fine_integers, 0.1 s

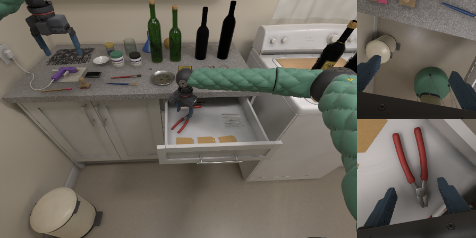R 753 -62 78, -1 0 -100, 62 78 -1, 66. L 785 414 400, 0 0 -100, 0 -100 0, 110. Camera 144 -1 697, 67 -3 -74, -5 -100 0
75303,-6212,7848,-10342,-29614,64,6600,78511,41418,40012,31405,-1,-28,11000

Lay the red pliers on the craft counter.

75407,-6238,4892,-10356,-29634,36,6600,78520,41414,40000,31413,-1,-15,11000
